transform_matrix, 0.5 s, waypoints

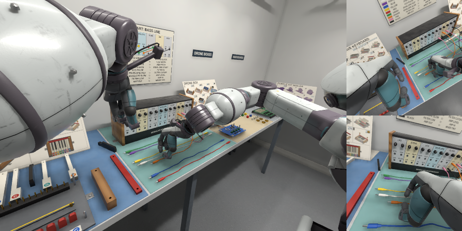R 681 83 33, 5 33 -94, 96 -27 -4, 8, tips 24 38 133, 26 79 135, 8 54 93. L 617 262 239, -21 -16 -96, -98 6 21, 8, tips 24 -38 133, 26 -79 135, 9 -55 93. Base. Camera 226 441 450, 70 -62 -36, -64 -76 7
right matrix: 0.271 0.961 0.050 0.681 0.903 -0.272 0.331 0.083 0.332 -0.044 -0.942 0.033; gripper: 0.008; thumb: 0.024 0.038 0.133; index: 0.026 0.079 0.135; middle: 0.008 0.054 0.093
left matrix: -0.024 -0.977 -0.213 0.617 -0.985 0.059 -0.161 0.262 0.169 0.206 -0.964 0.239; gripper: 0.008; thumb: 0.024 -0.038 0.133; index: 0.026 -0.079 0.135; middle: 0.009 -0.055 0.093
base: 0.000 0.000 0.000

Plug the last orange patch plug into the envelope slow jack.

right matrix: 0.325 0.943 0.066 0.683 0.883 -0.328 0.335 0.097 0.337 -0.051 -0.940 0.028; thumb: 0.023 0.038 0.133; middle: 0.008 0.054 0.092
left matrix: -0.022 -0.977 -0.213 0.617 -0.985 0.057 -0.161 0.262 0.169 0.207 -0.964 0.239
